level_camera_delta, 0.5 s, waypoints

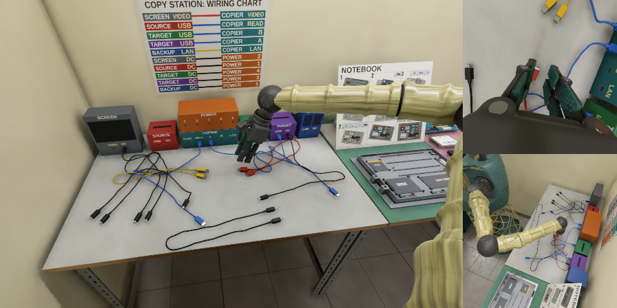R 45 538 636, -34 94 -6, -18 0 98, 26. Base. Head -18 40. Camera 1413, 0 64 77, 100 0 0

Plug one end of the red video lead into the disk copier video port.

R488546491498521519500 B500500500
